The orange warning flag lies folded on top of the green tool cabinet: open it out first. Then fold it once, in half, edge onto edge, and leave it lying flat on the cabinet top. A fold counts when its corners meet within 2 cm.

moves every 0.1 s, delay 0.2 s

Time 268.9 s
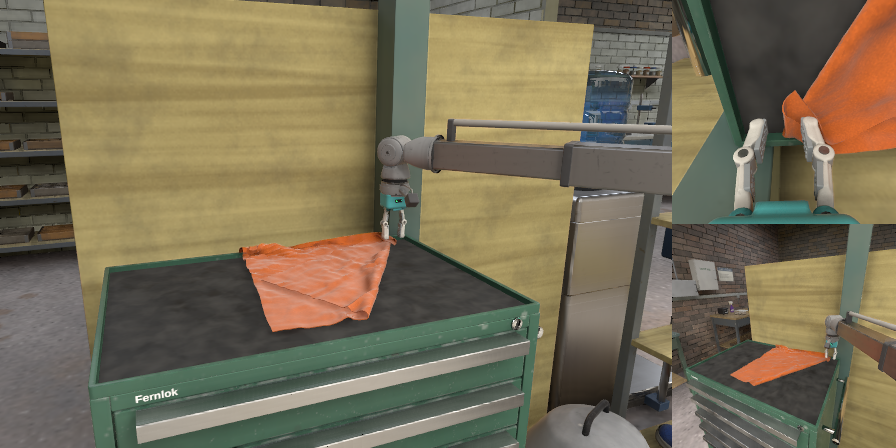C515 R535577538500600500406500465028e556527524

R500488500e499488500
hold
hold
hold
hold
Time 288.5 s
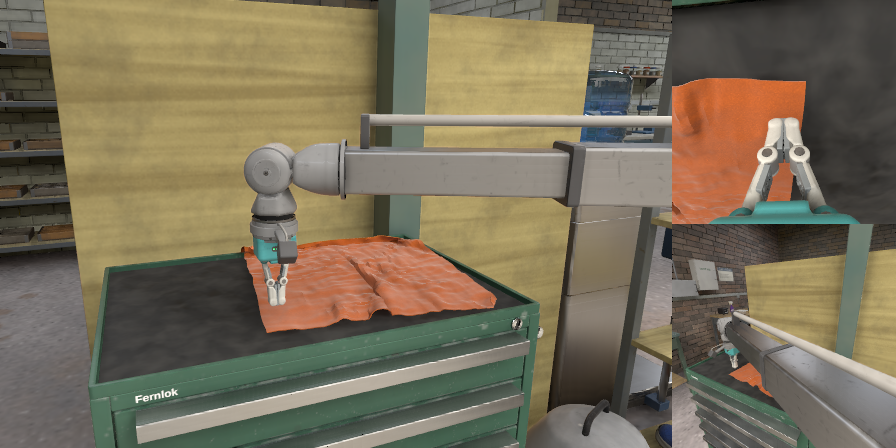C515 R476573426500600500406500465000e501524424

hold
hold
R500500500
R500505500e500505501
R500513500e500513501
R500519500e500519501
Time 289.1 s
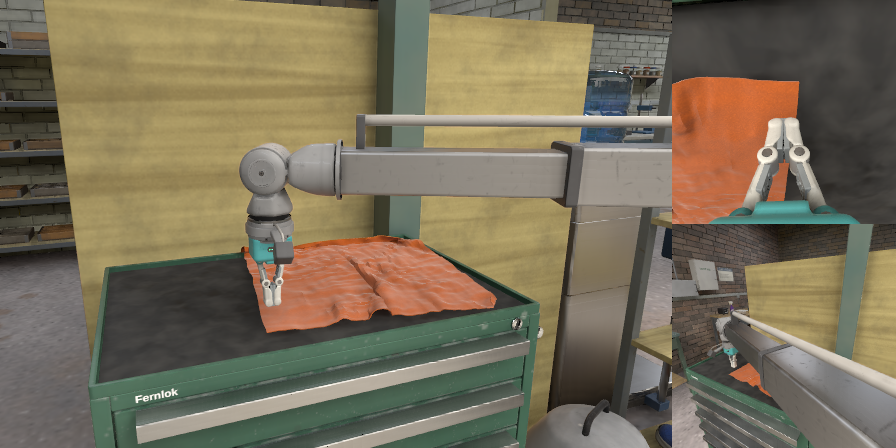C515 R476574426500600500406500465000e501525424

R500519500e500519501
R500514500e500515500
R500507500e500507500
hold
hold
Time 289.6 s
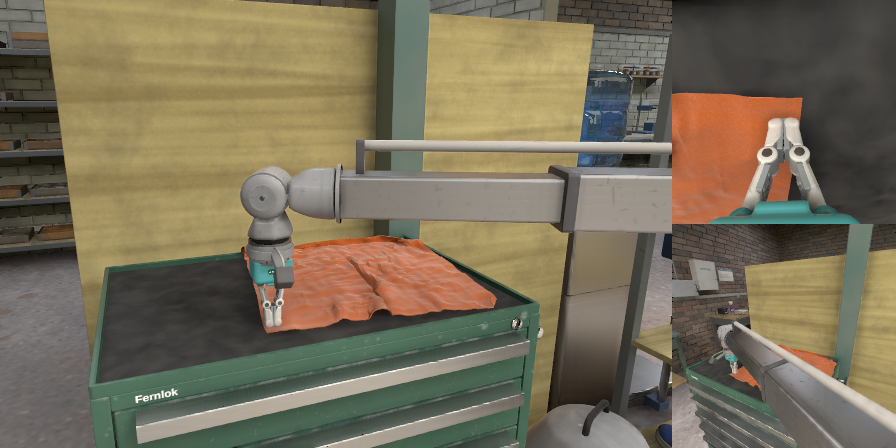C515 R476582426500600500406500465000e501533424

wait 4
R500501500
hold
hold
hold
R503501492
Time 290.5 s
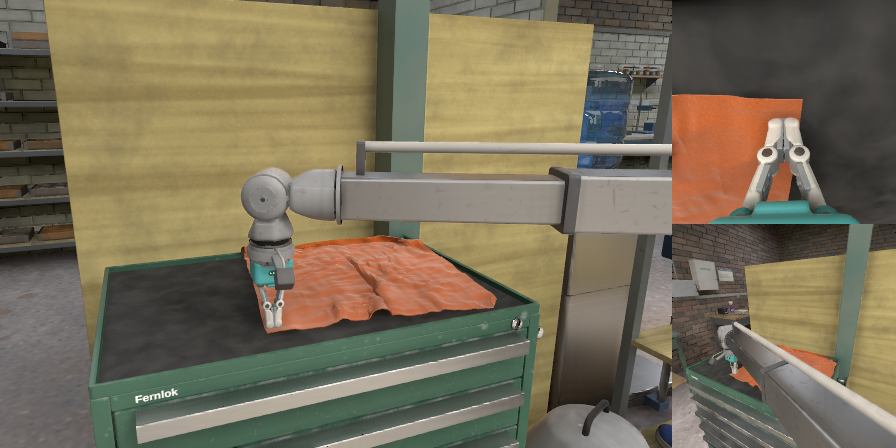C515 R476582426500600500406500465000e501533424

R506501483
R508501477
R509501476
R508501480
R505501486
R502501492
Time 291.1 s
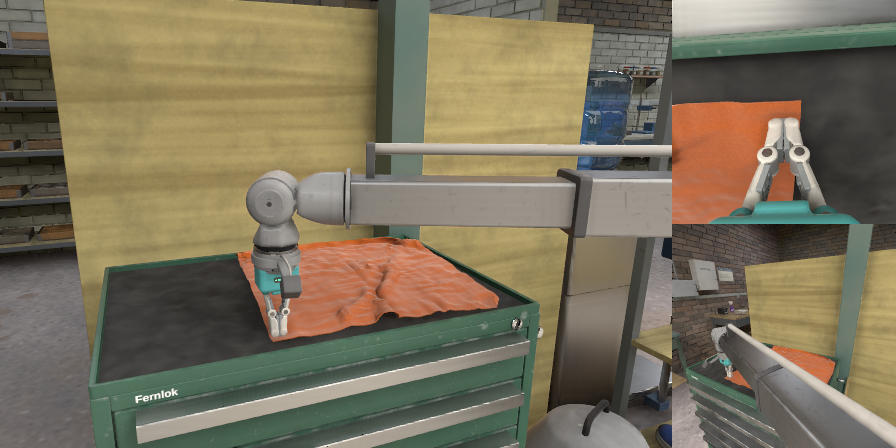C515 R479582417500600501406500465000e505533415

hold
hold
hold
R500498499
R500492499e500491500
R500483499e500484500
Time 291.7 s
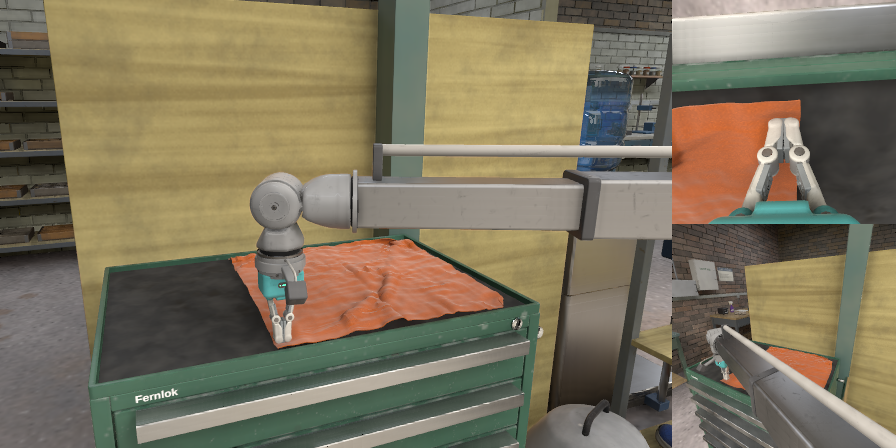C515 R480582414500600501406500465000e506533413

R500478499e500479500
R500479500e500480500
R500486500e500486500
R500494500
hold
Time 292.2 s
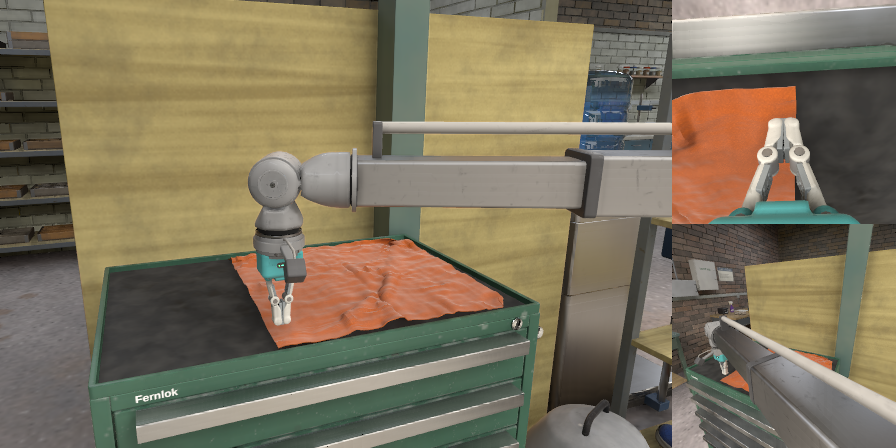C515 R480573414500600500406500465000e505523413

hold
hold
R504500509500497500500
R508500519500494500510
R513499530500491500507
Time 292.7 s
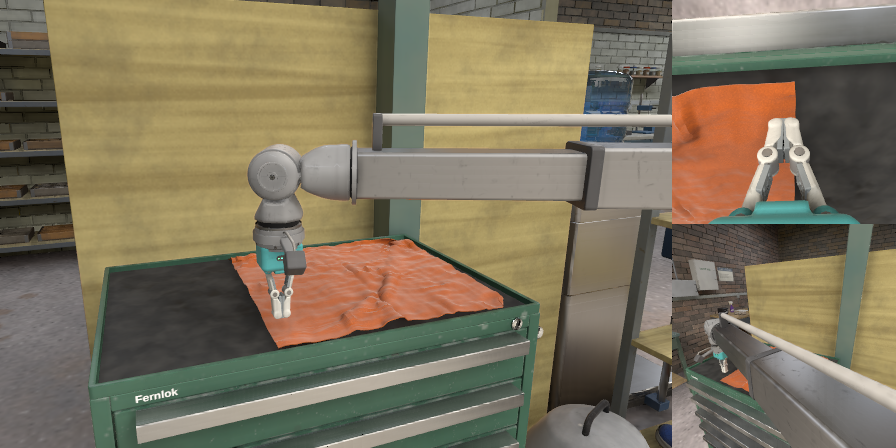C515 R481572416500600500407500463000e506523414

R516500537500489500509
R519500543500487500500
R521500548500486500507
R521499549500485500500
R521499548500485500503
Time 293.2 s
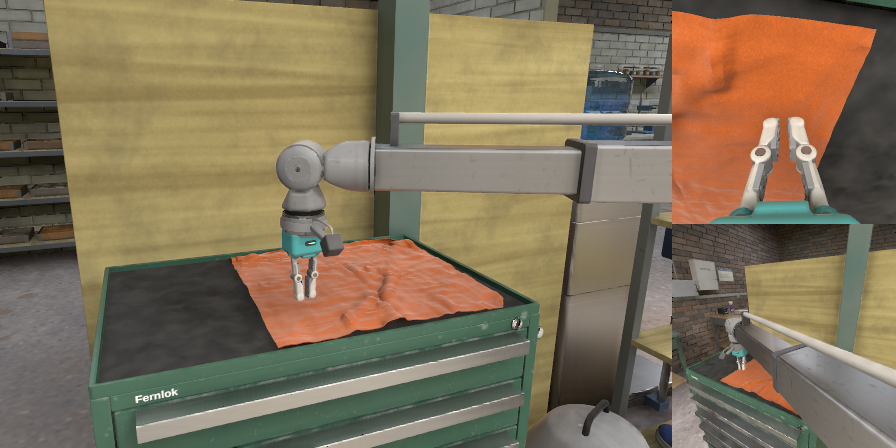C515 R490572437500600500417500444011e515523433

R520500548500485499500
R520500548500485499503
R520500548500486500500
R521500548501486500504
R521500549501485500500
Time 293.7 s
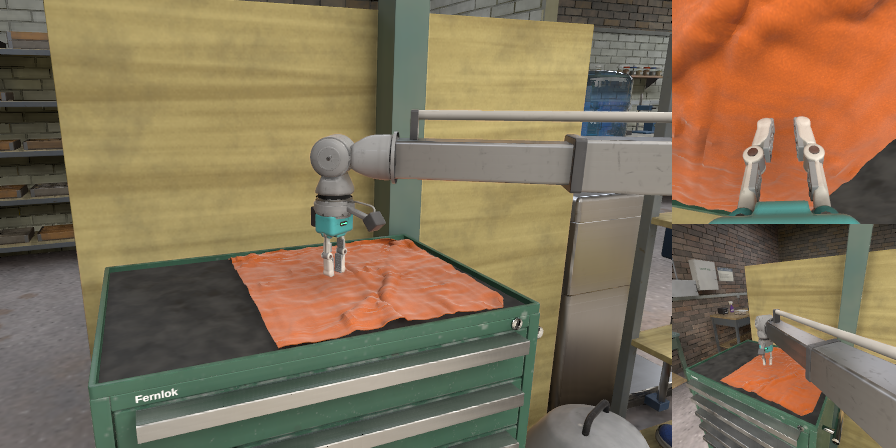C515 R502572464500600499436500423017e526523458

R521500549500485500504
R521500548500485500500
R520500547500485500504
R520500548501486500500
R521500549501486499504
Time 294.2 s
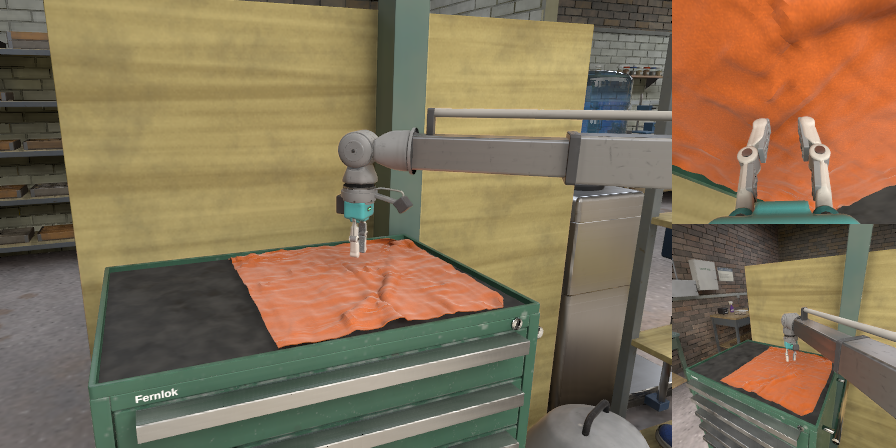C515 R514572490500600500461499408026e537523481

R521500548500485499500
R520500548500485500504
R520500548500485500500
R520500547500486500500
R518500541501488500500
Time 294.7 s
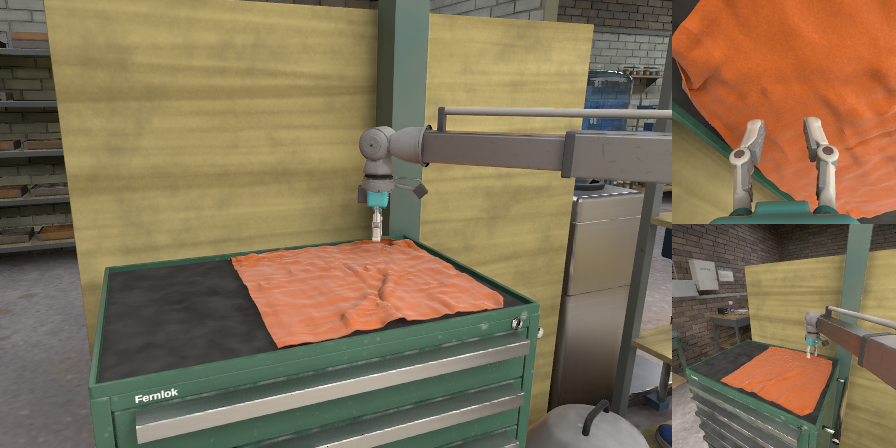C515 R524572515500600500485500401034e546523501

R515500534501490500500
R510500523500492500500
R506500515500495500503
R502500506
R501500501
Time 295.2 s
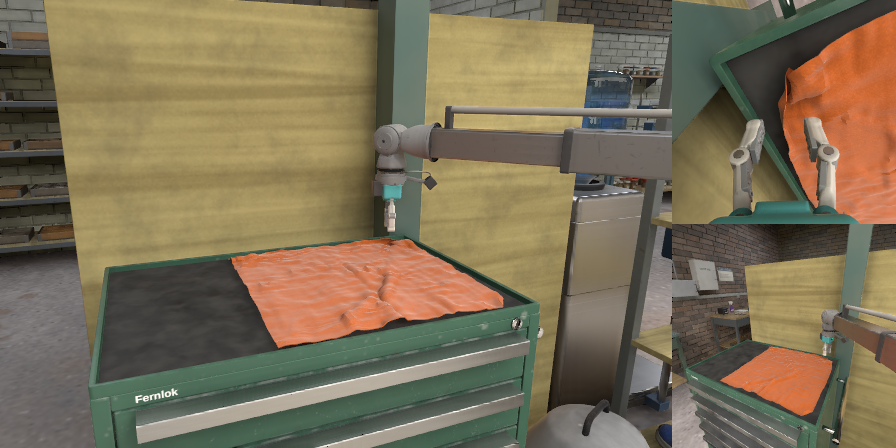C515 R532572533500600500505500400034e554523519

hold
hold
R500500500
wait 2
R494500497500504500490
R489500495500507500484
R489500495500507500500
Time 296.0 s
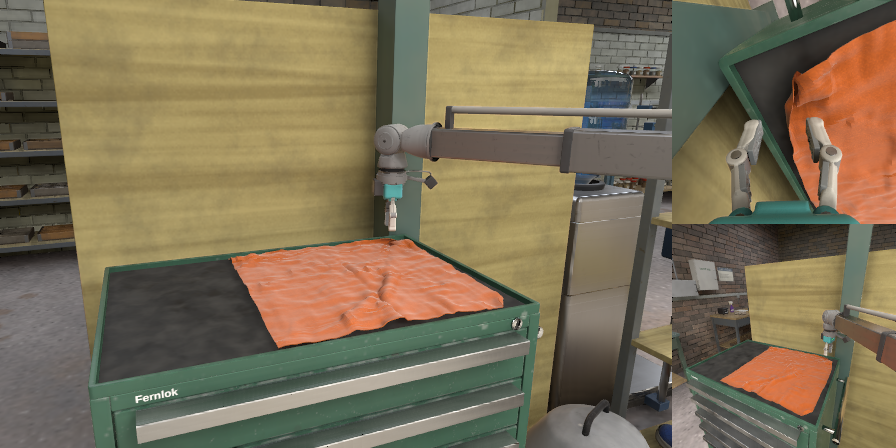C515 R533572534500600500505500400037e553523520

R492500496500505500500
R496500498500503500500
hold
hold
hold
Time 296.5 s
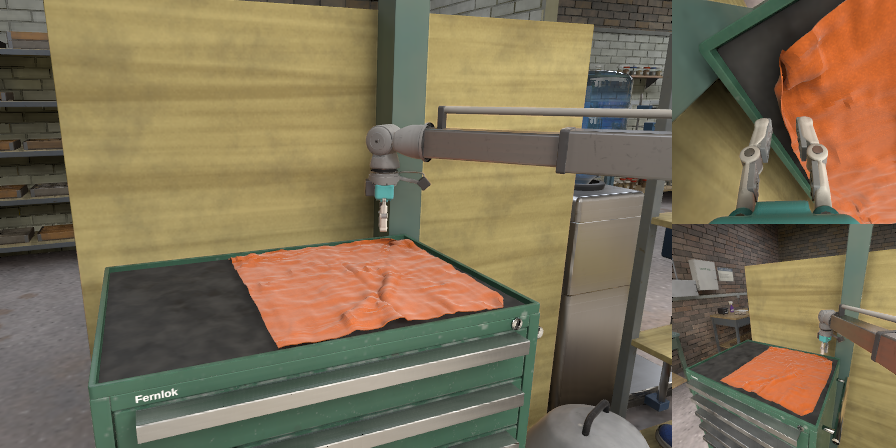C515 R528572532500600500495500400021e550523519

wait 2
R500502500
R500507500e499508500
R500513500e500514500
R500515500e500515500
R500510500e500510500
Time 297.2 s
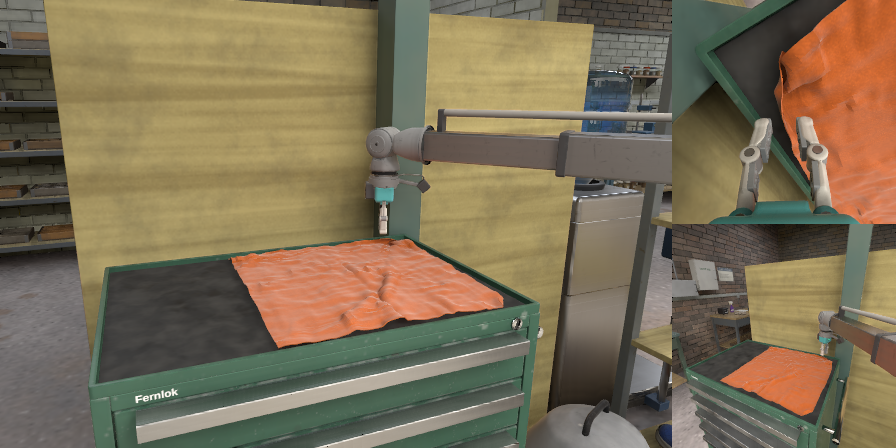C515 R528575532500600500496500400021e550526519

hold
hold
hold
hold
R500500499
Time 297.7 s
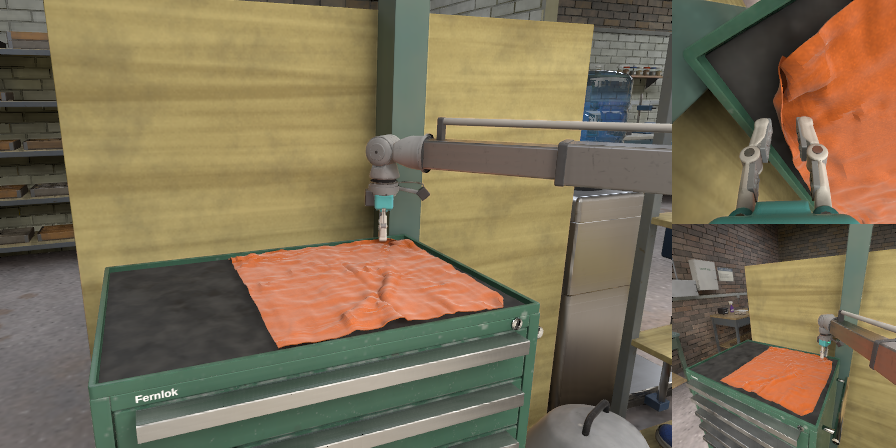C515 R528578533500600500496500400021e550529519

R500504499e500505499
R500510500e500510500
R500511500e500511500
R500506500e500506500
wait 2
R500500500500500500480
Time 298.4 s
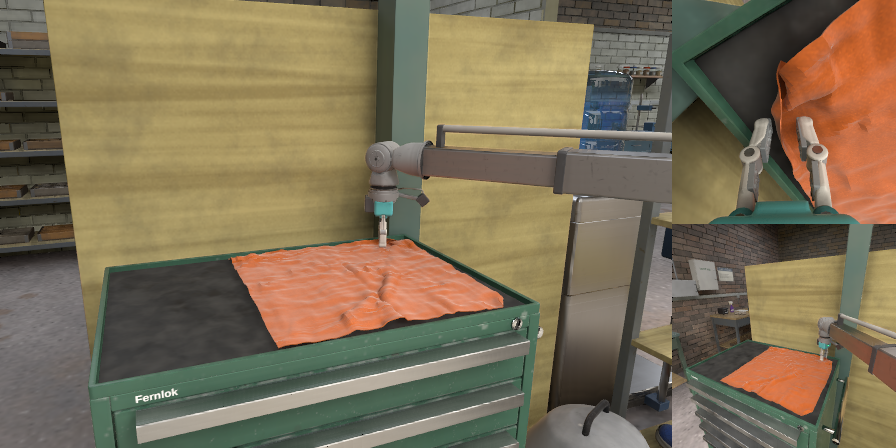C515 R528582532500600500496500400021e550533519

hold
hold
hold
hold
hold
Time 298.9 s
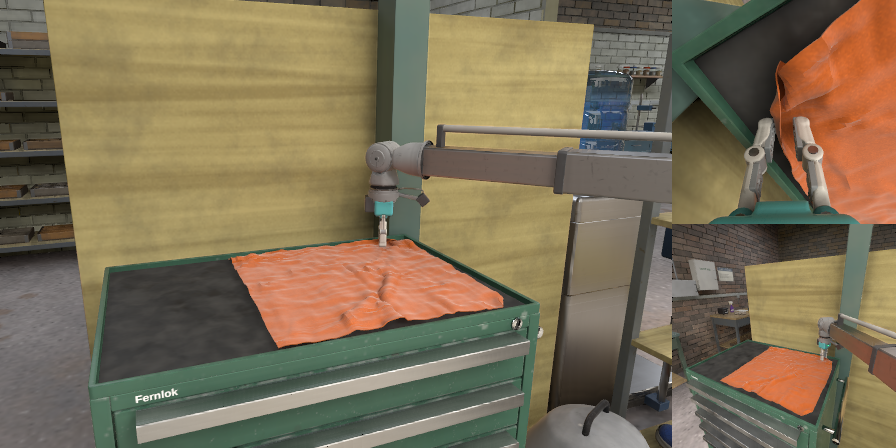C515 R528582532500600500496500400008e550533519

hold
hold
hold
hold
R500498500
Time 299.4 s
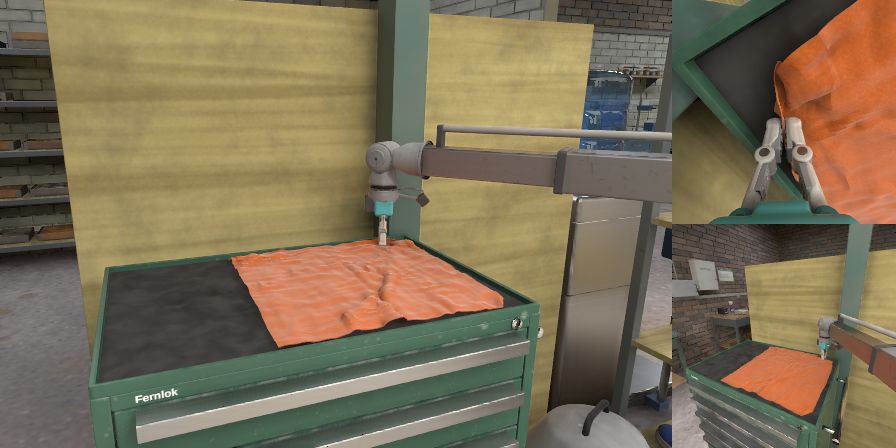C515 R528582532500600500496500400002e550533519

R500491500e500492500
R500483500e500483500
R501477500e500479500
R501476500e500478500
R500479500e500480500
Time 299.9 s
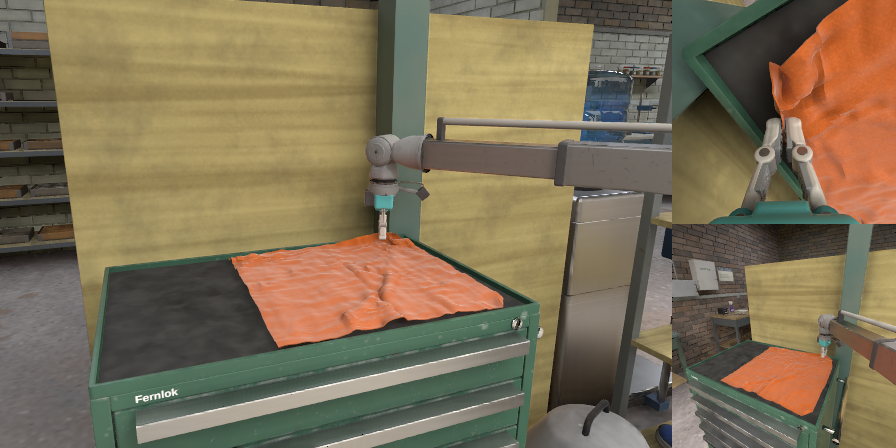C515 R528577532500600500496500400002e550529519

R500487500e499487500
hold
hold
hold
hold
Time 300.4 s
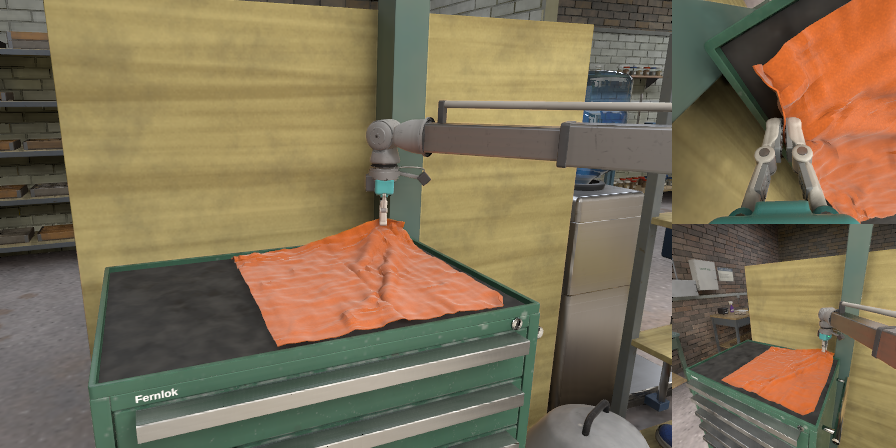C515 R528569532500600500496500400002e550521519

R496499494500505500500
R490500487500511500500
R485500479500517500500
R481500474500522500500
R478499470500525500500
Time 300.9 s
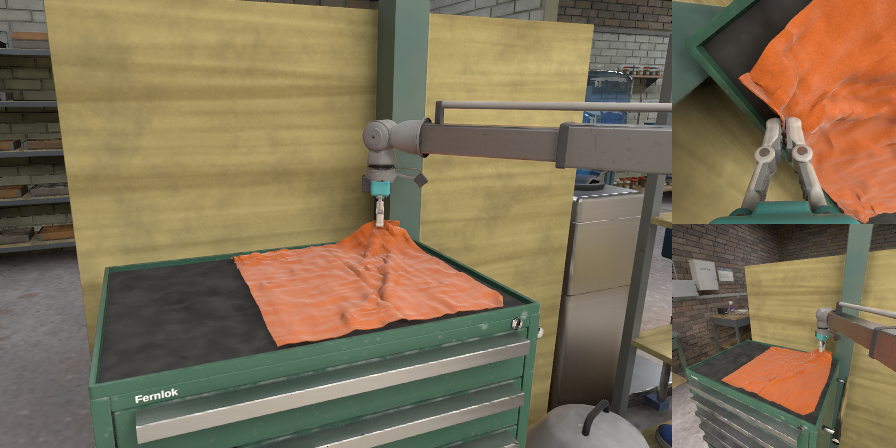C515 R524570527500600500480500402002e546521514

R477499470500526500500
R476500470500527500500
R476500471500527500500
R475500470500527501500
R475499471500527501500
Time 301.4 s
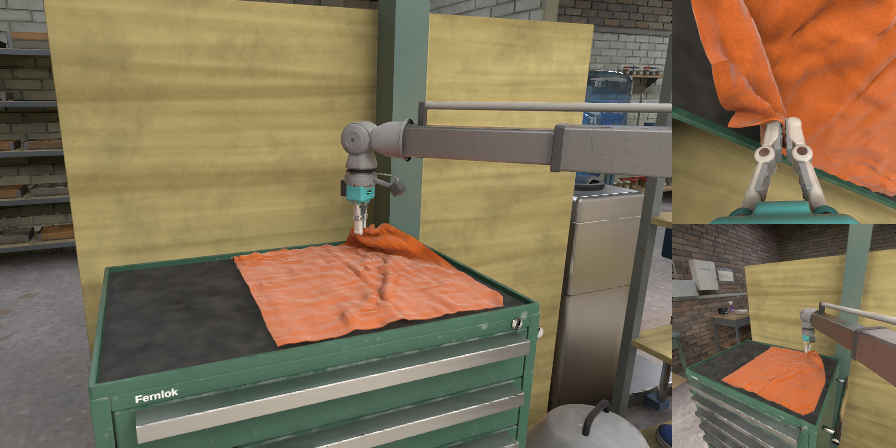C515 R511570511501600500436500423002e534521500

R474499471500527501500
R474500471500526501500
R473500470500526501500
R473500470500527501500
R473500472500527501500
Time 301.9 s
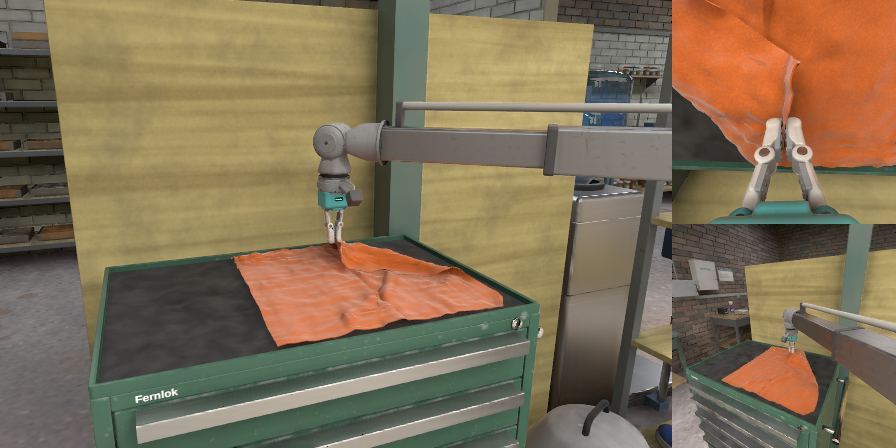C515 R496569494499600501407500464002e520521485

R474500474500527502500
R474500479500527503500
R473499484500526504500
R469499494500525507500
R465498504501525510500
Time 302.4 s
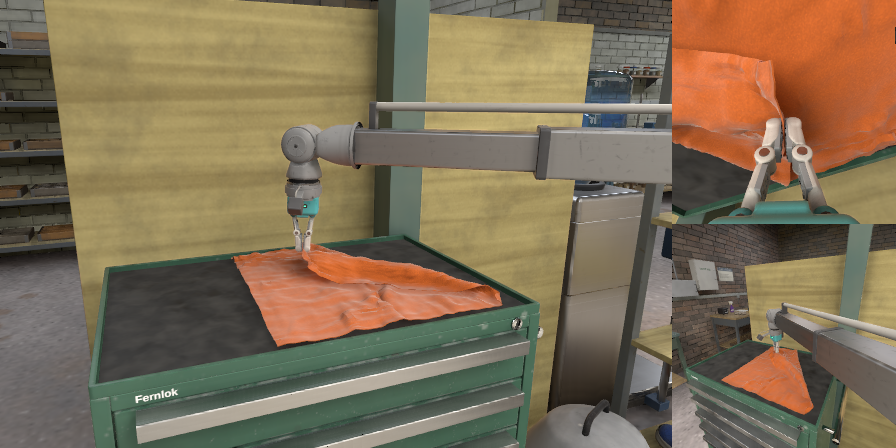C515 R483569482497600502401496510002e510521475

R465497513501524512500
R468497518500523513500
R475496522499524512500
R482495524498524512500
R487494524497523512500
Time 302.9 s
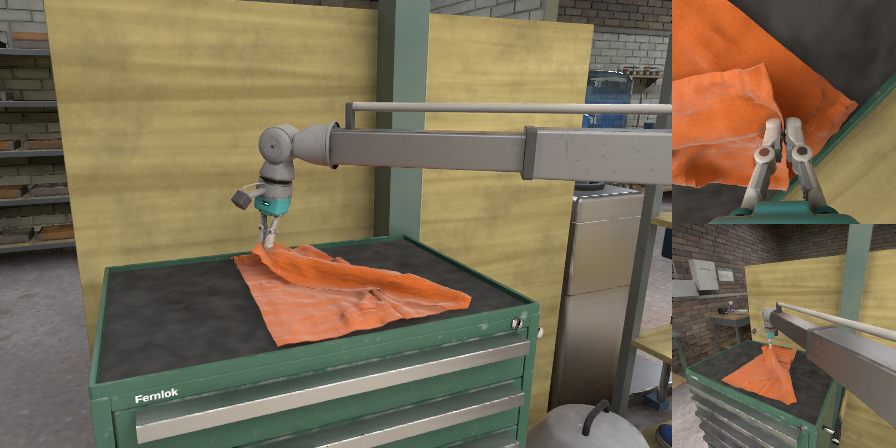C515 R465568488479598508418478553002e500521476

R489494524496523512500
R491494523496521510500
R495495521496517509500
R498496517497512507500
R499497511498508504500
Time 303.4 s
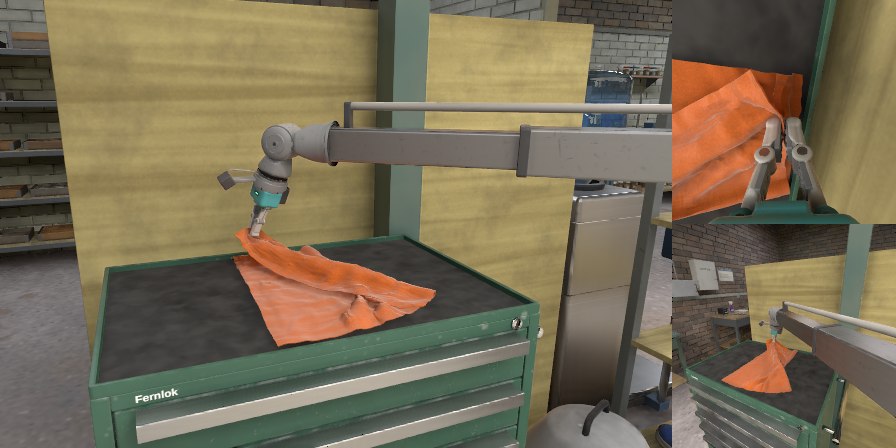C515 R458566502463592514456469584002e500521487

R499498504499504502500
hold
R501500500
hold
hold
hold
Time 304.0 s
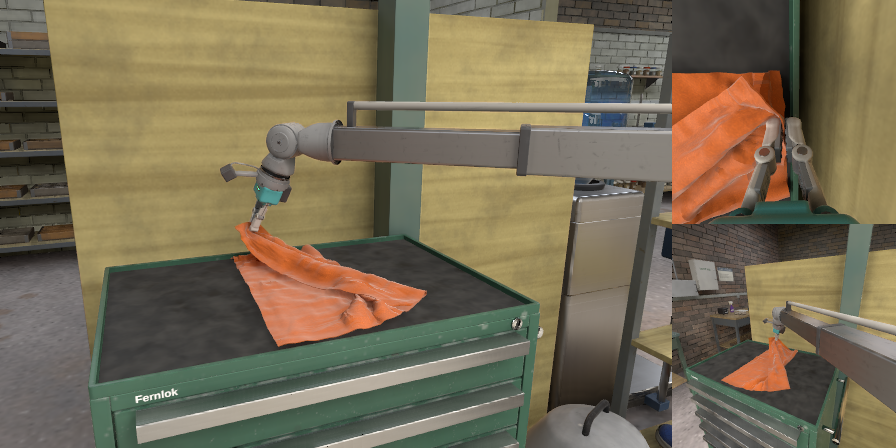C515 R458565505460591515463469588002e501521489

R500505499e500506499
R500514499e500514499
R500521500e499520500
R500524500e498522501
R500523500e499522500
R500519500e500519500
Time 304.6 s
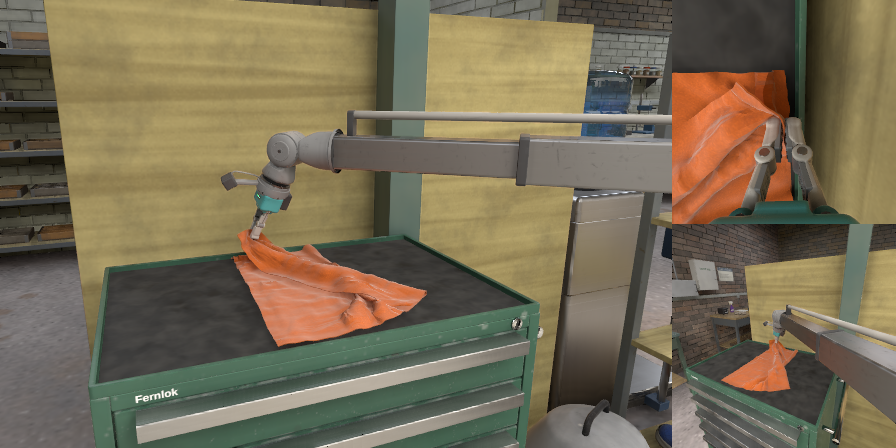C515 R458570505460591515463469588002e501526489

R500510500e500510500
hold
hold
hold
hold
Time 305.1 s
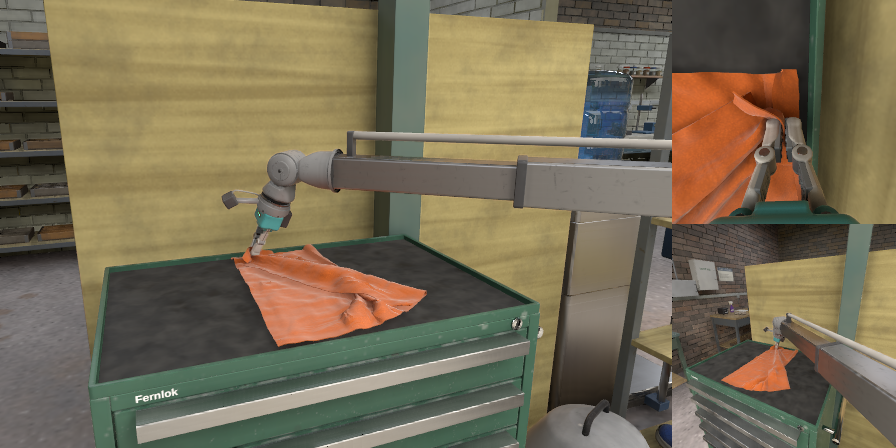C515 R458578505460590515463469588002e501534489

R499500504
R498500507
R498500505
hold
hold
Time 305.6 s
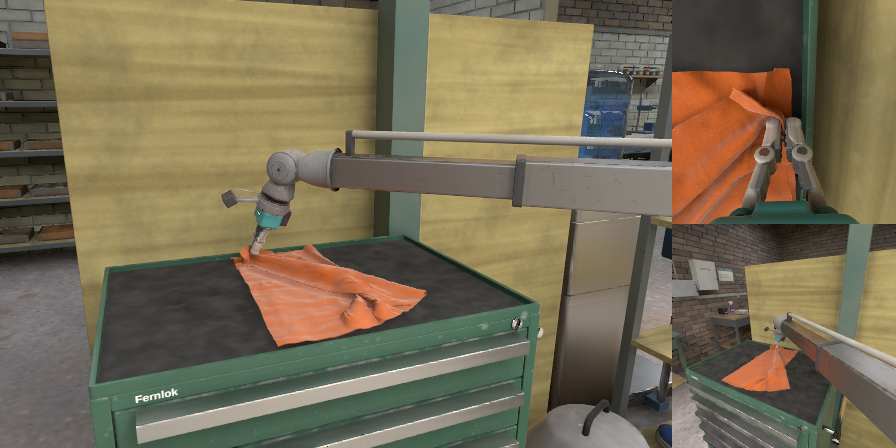C515 R457578507460591515463469588002e501534491

hold
R500500500500500500516
hold
hold
hold
hold
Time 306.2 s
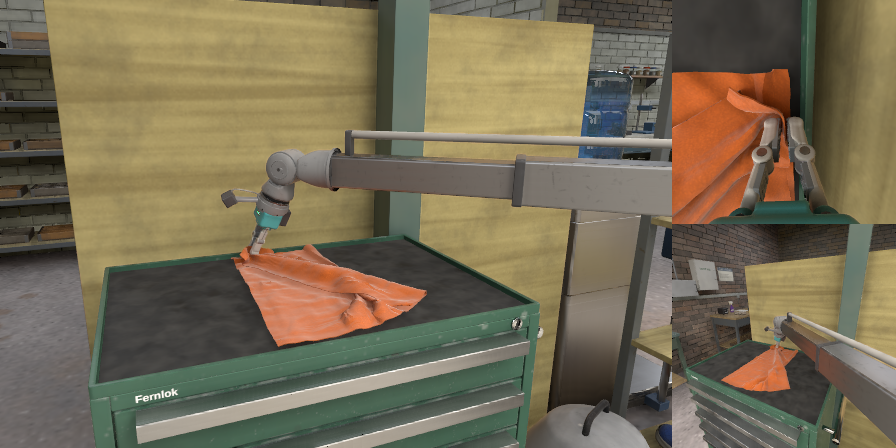C515 R457578507460591515463469588011e500534491

hold
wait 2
R500497500
R500491500e500491500
R500482500e500484500
R501476500e501479499
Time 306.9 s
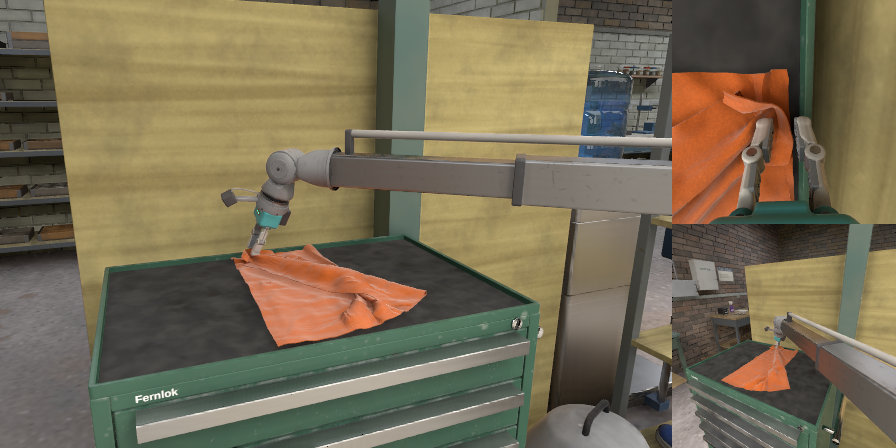C515 R457577507460591515463469588018e500533491

R501475500e501478499
R500478500e499478500
R500484500e499484500
hold
hold
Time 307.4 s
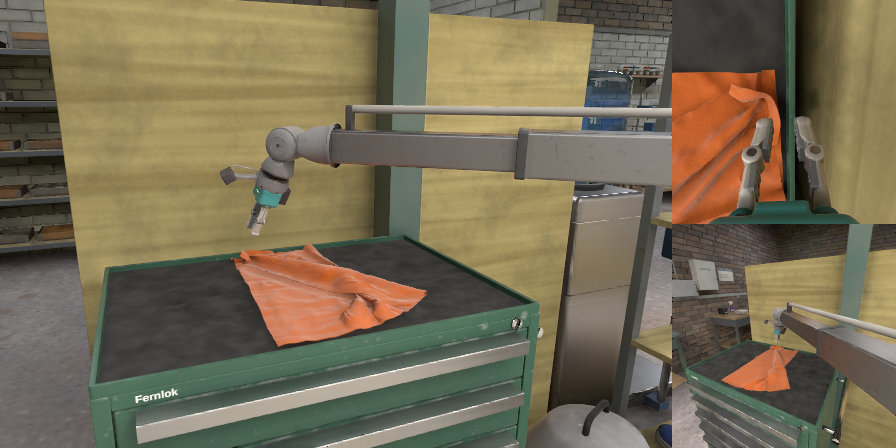C515 R457566507460591515463469588018e500522491

hold
hold
R507502494500497497500
R515504487501493493504
R525505480501489490500
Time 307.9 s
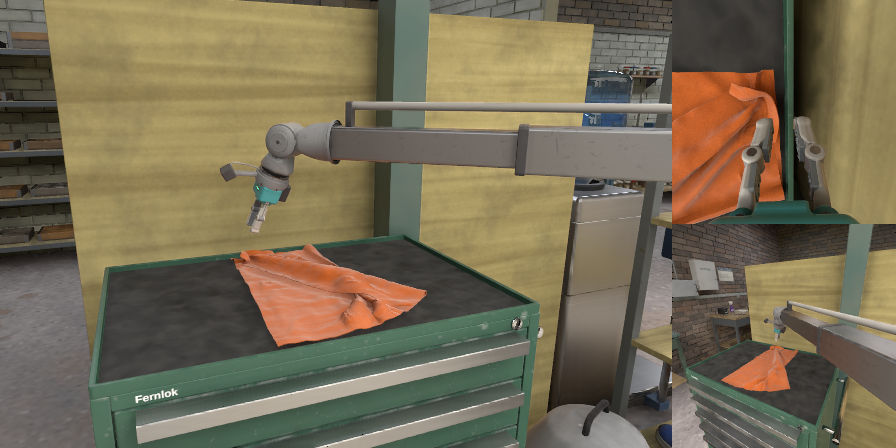C515 R458565506462591514461470587018e501521490

R532506475501485488507
R537506471501482487500
R539505468501481487500
R540504468500481488500
R540503468500481490500
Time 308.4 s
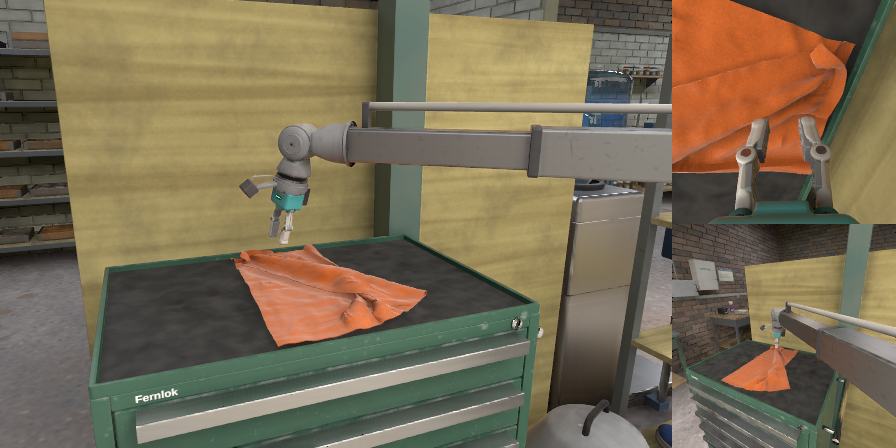C515 R476568492479598508432480571025e510521480

R540502467500481492500
R540501467500482493504
R540500468500482494500
R539500467500482495500
R539500466499482495500
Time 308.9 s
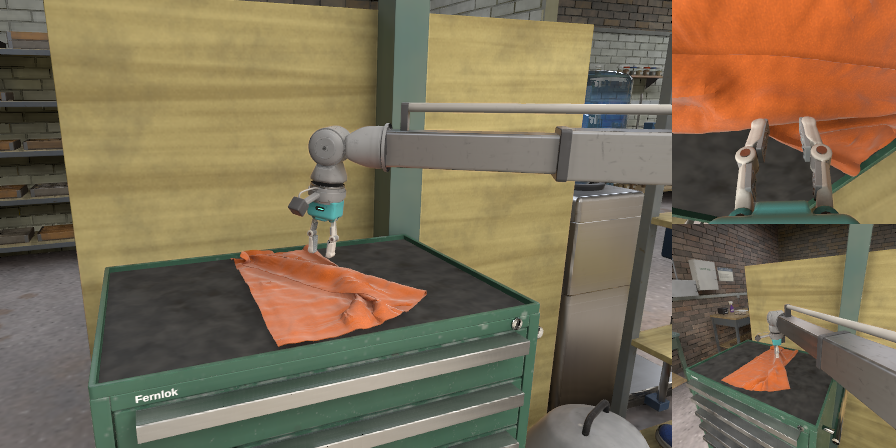C515 R496569475491600503411491545028e522521468

R539500467499482495500
R539500468499482496500
R538499468499483497500
R534499472500485498500
R527500477500488499500
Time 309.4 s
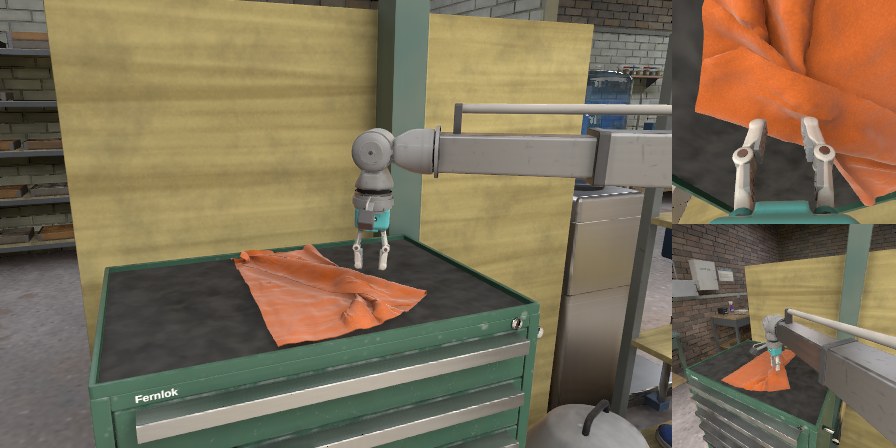C515 R519569454499600500400499508029e544521448

R518500483499492500500
R511500490499495500500
R506500496
hold
hold
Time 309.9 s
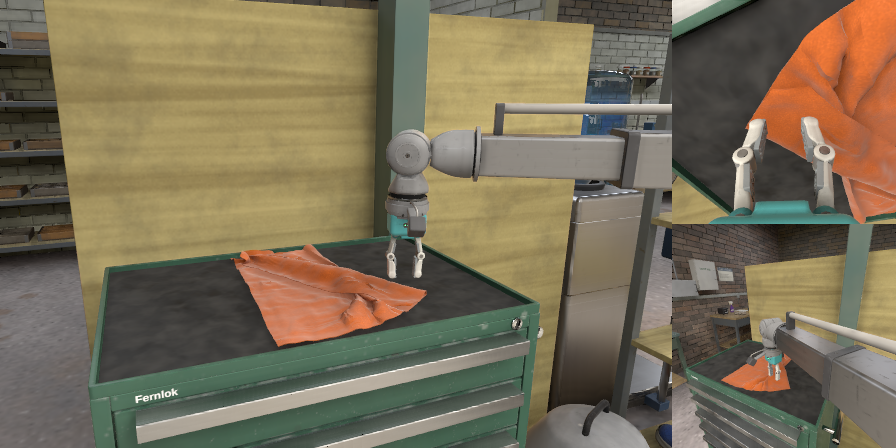C515 R529569446500600500400500494029e554521441

hold
R499500501500492500500
R498500502500484500500
R498500504500475500500
R497500505500468500500
R496500505500463500500
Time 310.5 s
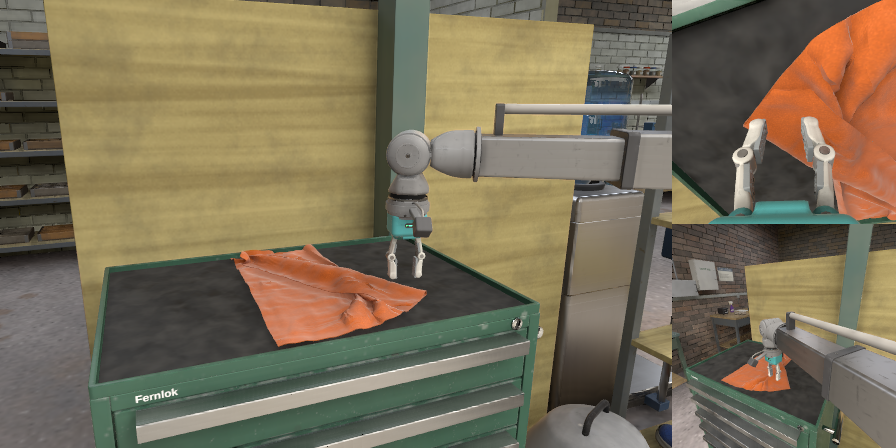C515 R528570447500600500403500477029e553521442

R496500505501459499500
R496500505501458499500
R496500505500458500500
R496500506500457500500
R496500506500458500500
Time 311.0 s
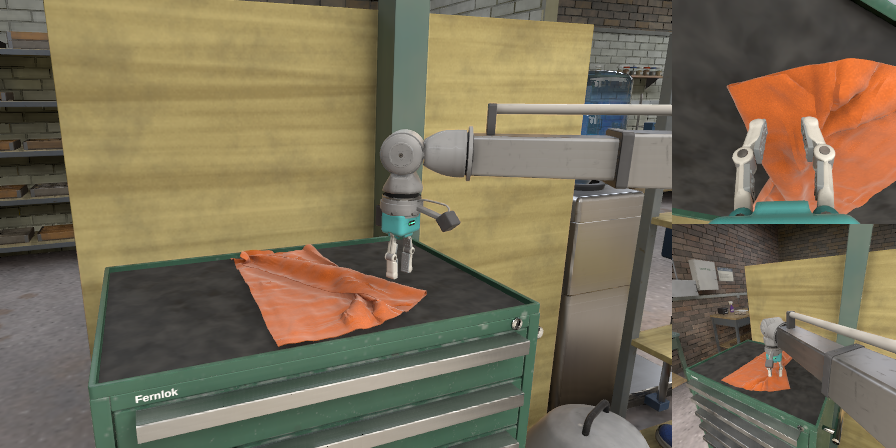C515 R526570450500600500444500417029e551521445

R497500505500464500500
R498500504500471500500
R498500502500479500500
R498500501500486500500
hold
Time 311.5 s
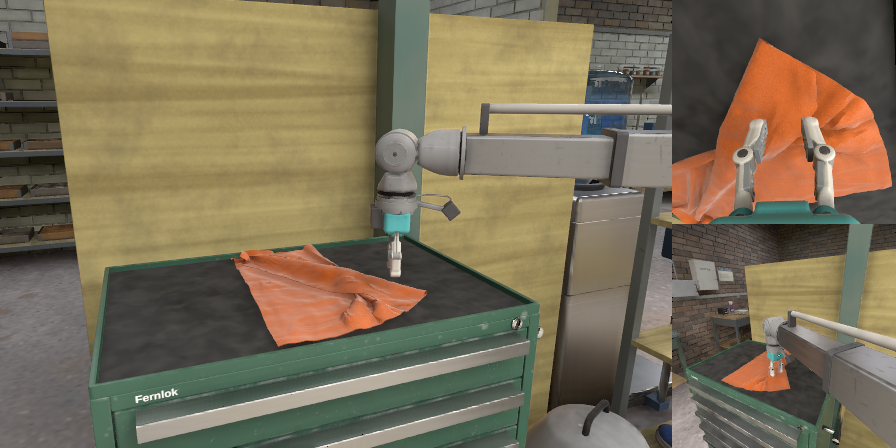C515 R525570453500600500504500400029e549521447

hold
R501500500500500500500
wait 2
R500505500e499505500
R500513500e499514500
R500521500e499519500
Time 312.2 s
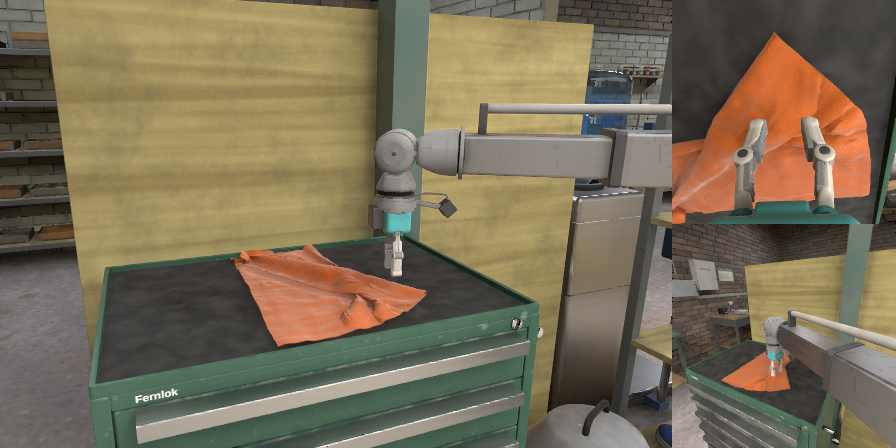C515 R524570453500600500516500401029e549521447

R500523500e499522500
R500521500e499522500
R500515500e499516500
R500506500
hold
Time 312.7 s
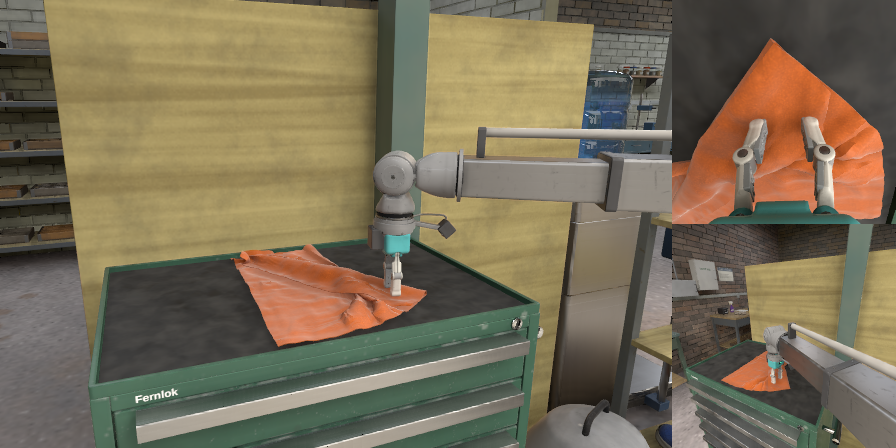C515 R524580453500600500516500401029e549531447

hold
hold
R500500500500500500471
hold
hold
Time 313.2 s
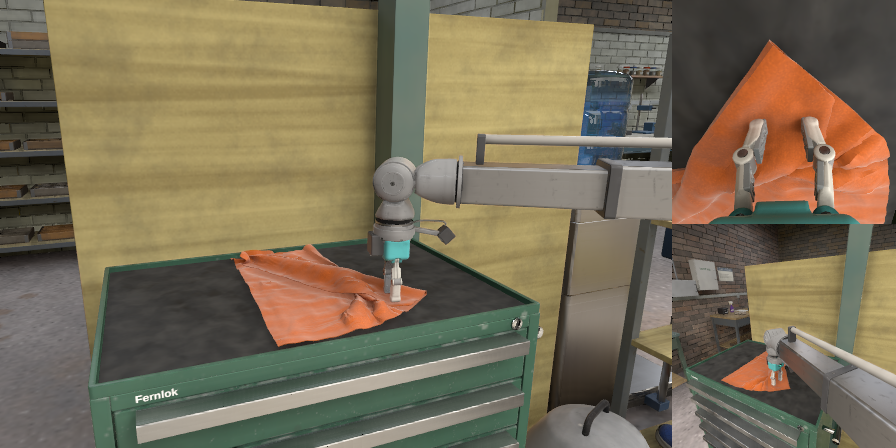C515 R524581453500600500516500401029e549532447

hold
hold
hold
hold
hold
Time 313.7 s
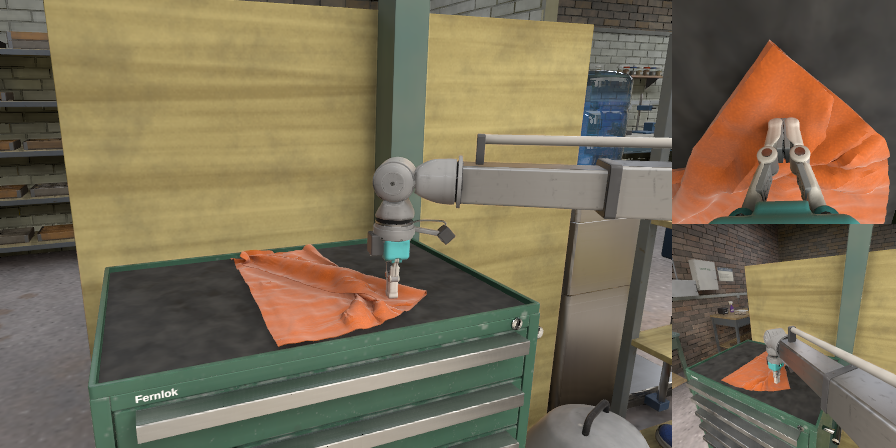C515 R524581453500600500516500401000e549532447

hold
hold
hold
R500500500500500500528
hold
hold
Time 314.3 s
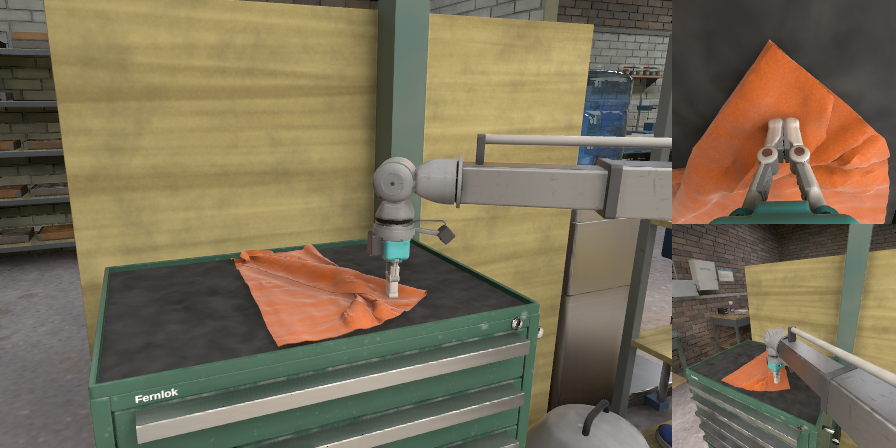C515 R524581453500600500516500401000e549532447

hold
hold
hold
hold
hold
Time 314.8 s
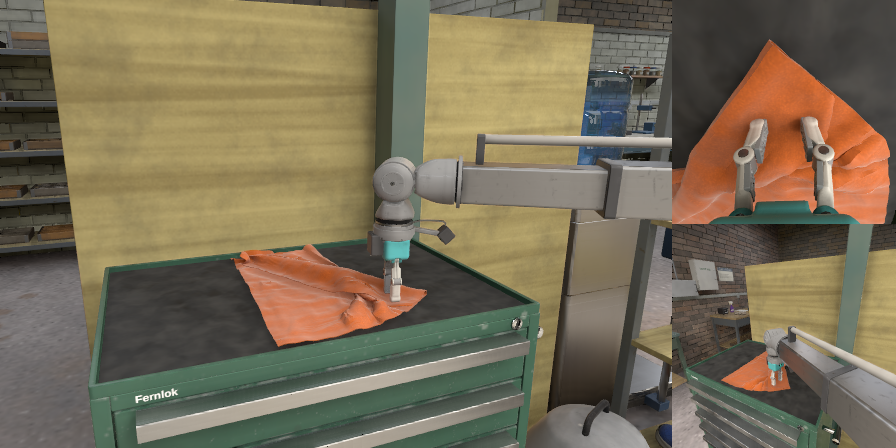C515 R524581453500600500516500401028e549532447

hold
hold
R500501500
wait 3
R500500500500500500490
R500500500500500500490
R500500500500500500490
R500500500500500500490
